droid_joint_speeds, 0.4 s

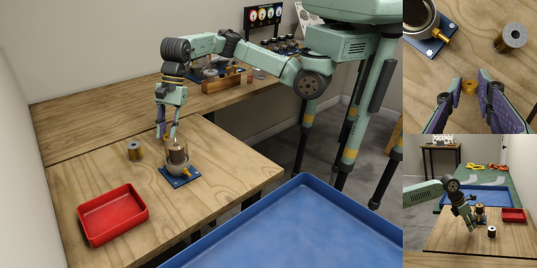R joints 48 106 -79 99 -74 76 -5, 776 106 54, 24 28 -93, 86 -51 7, 24. Torso joints 577. Base. Camera 789 769 463, -15 -83 -54, -98 21 -5

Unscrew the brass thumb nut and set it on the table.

[0.30, -0.16, 0.00, 0.43, -0.35, -0.56, 0.65, 0.88, 0.000, 0.000, 0.000, 0.000]
